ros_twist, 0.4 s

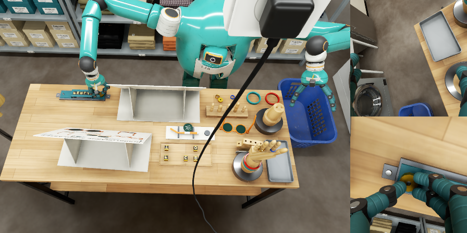R 253 -583 914, 0 0 -100, 31 -95 0, 8, tips 0 -12 142, 12 14 145, -12 12 145. L 453 347 1170, 63 16 -76, -34 -82 -46, 126, tips 0 75 145, 12 -74 147, -12 -74 147. Base. Camera 961 -209 2066, -45 1 -89, -1 100 1

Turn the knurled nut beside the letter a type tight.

right_twist: {linear: {x: 0.001, y: 0.005, z: 0.001}, angular: {x: 0.02, y: 0.01, z: -1.78}}
right_gripper: {position: 0.000}
right_thumb: {thumb_x: 0.000, thumb_y: 0.000, thumb_z: 0.000}
right_index: {index_x: 0.000, index_y: 0.000, index_z: 0.000}
right_middle: {middle_x: 0.000, middle_y: 0.000, middle_z: 0.000}
left_twist: {linear: {x: 0.000, y: 0.000, z: 0.000}, angular: {x: 0.00, y: 0.00, z: 0.00}}
left_gripper: {position: 0.126}
left_thumb: {thumb_x: 0.000, thumb_y: 0.000, thumb_z: 0.000}
left_index: {index_x: 0.000, index_y: 0.000, index_z: 0.000}
left_middle: {middle_x: 0.000, middle_y: 0.000, middle_z: 0.000}
cmd_vel: {linear: {x: 0.000, y: 0.000}, angular: {z: 0.000}}
